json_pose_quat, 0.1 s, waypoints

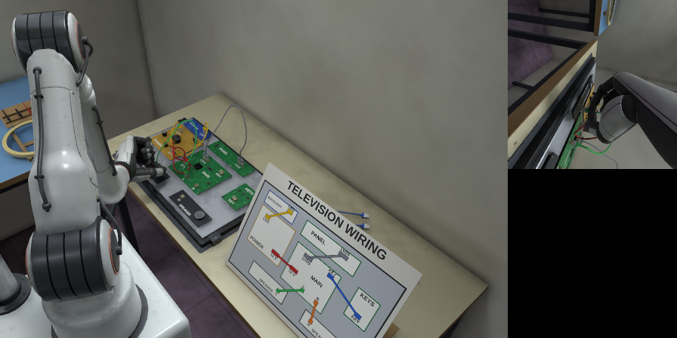R 428 456 68, 87 1 -49, -1 100 0, 0, tips 25 58 154, 29 74 156, 9 62 103, -14 57 92, -30 56 83. Base. Camera 9 -507 967, 47 58 -67, 78 -63 0
{"arm": {"position": [0.428, 0.456, 0.068], "rotation": [0.504, -0.004, 0.863, 0.005], "gripper": 0.000, "thumb": [0.025, 0.058, 0.154], "index": [0.029, 0.074, 0.156], "middle": [0.009, 0.062, 0.103], "ring": [-0.014, 0.057, 0.092], "little": [-0.030, 0.056, 0.083]}, "base": [0.000, 0.000, 0.000]}

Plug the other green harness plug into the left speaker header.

{"arm": {"position": [0.428, 0.455, 0.067], "rotation": [0.504, -0.004, 0.864, 0.004], "thumb": [0.027, 0.077, 0.143], "index": [0.031, 0.055, 0.144], "middle": [0.009, 0.062, 0.098], "ring": [-0.014, 0.057, 0.088], "little": [-0.029, 0.057, 0.079]}, "base": [0.000, -0.001, 0.000]}
